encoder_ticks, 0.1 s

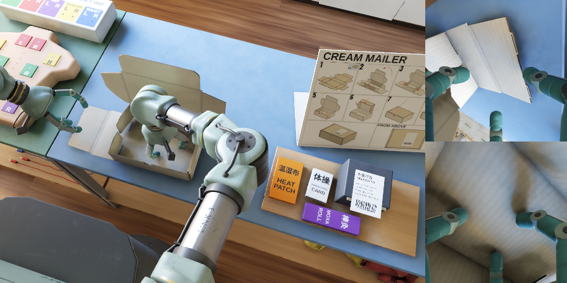R joints 75 14 -105 82 101 -83 -4, 497 -35 16, 1 0 -100, -19 98 -1, 68, tips 0 -47 146, 31 17 144, -37 21 145. L joints 44 56 -61 94 115 -64 -39, 483 232 57, 14 -62 -77, -17 75 -64, 73, tips 0 45 147, 39 -22 147, -39 -22 147. Torso joints 347. Base. Camera 166 -278 921, 39 11 -92, 29 -96 1
2904,2203,856,2985,3193,1099,2001,68,0,-47,146,31,17,144,-37,21,145,2545,2685,1354,3114,3360,1319,1599,73,0,45,147,39,-22,147,-39,-22,147,347,0,0,2048

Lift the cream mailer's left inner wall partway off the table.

2885,2201,855,2967,3188,1110,1981,82,0,-49,147,42,24,147,-42,24,147,2616,2646,1279,3142,3239,1249,1782,73,0,44,147,39,-22,146,-39,-22,147,346,0,0,2048
